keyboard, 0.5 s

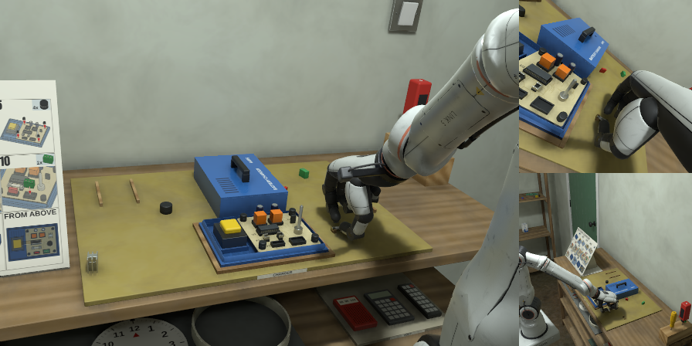R 201 473 841, 1 99 13, -33 -12 94, 4, tips 24 48 155, 25 86 157, 9 62 105, -14 57 94, -30 56 84. Base. Camera 1310, 4 41 91, 100 -9 0

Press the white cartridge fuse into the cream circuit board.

> f5 x1
